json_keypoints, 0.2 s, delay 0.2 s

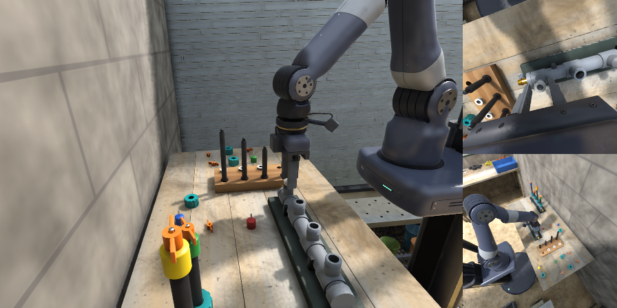R 450 104 98, 0 0 -100, -1 100 0, 36. Base. Camera 628 636 401, -7 -92 -39, -99 10 -4
{"arm": {"points": [449.8, 103.7, 217.8, 449.8, 75.8, 97.8, 449.4, 131.9, 97.9]}, "base": [0.0, 0.0, 0.000]}

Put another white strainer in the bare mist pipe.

{"arm": {"points": [450.4, 97.5, 237.2, 449.0, 69.5, 117.2, 451.0, 125.6, 117.3]}}
